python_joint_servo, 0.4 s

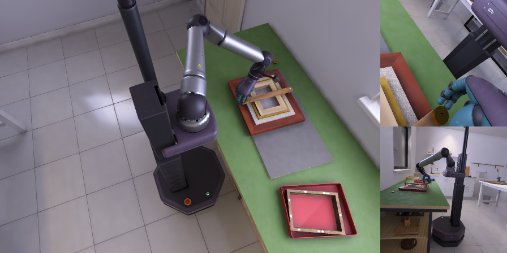R joints -65 76 -64 99 -130 -88 -46, 385 100 917, 0 0 -100, -91 -42 0, 35, tips 15 22 124, 24 72 125, 6 72 125, -10 40 66, -21 39 60. Torso joints 784. Base. Camera -83 -459 1989, 12 43 -90, 94 -35 -4
arm.servo_j([-1.127, 1.328, -1.124, 1.724, -2.263, -1.532, -0.797])
arm.gripper.move(0.035)
arm.move_thumb(0.015, 0.022, 0.124)
arm.move_index(0.024, 0.072, 0.125)
arm.move_middle(0.006, 0.072, 0.125)
arm.move_ring(-0.010, 0.040, 0.066)
arm.move_little(-0.021, 0.039, 0.060)
torso.move(0.784)
base.move(0.000, 0.000, 0.000)

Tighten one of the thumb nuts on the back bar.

arm.servo_j([-1.133, 1.327, -1.125, 1.729, -2.262, -1.528, -0.795])
arm.gripper.move(0.033)
arm.move_thumb(0.015, 0.024, 0.124)
arm.move_index(0.024, 0.069, 0.125)
arm.move_middle(0.006, 0.070, 0.125)
